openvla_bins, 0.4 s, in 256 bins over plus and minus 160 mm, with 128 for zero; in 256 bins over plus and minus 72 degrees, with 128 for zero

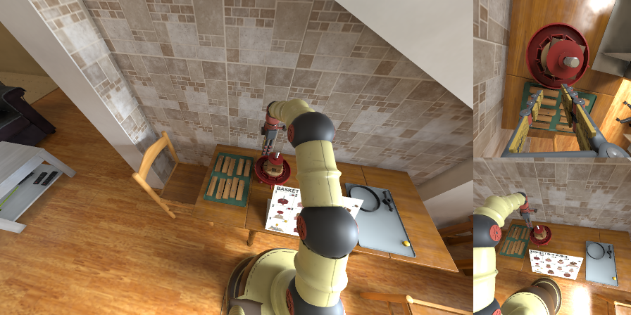R 174 -49 1011, -6 67 74, 8 74 -67, 42. Base. Camera 1749, 0 -61 -79

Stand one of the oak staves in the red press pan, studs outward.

81 146 191 129 84 83 81 128 128 128
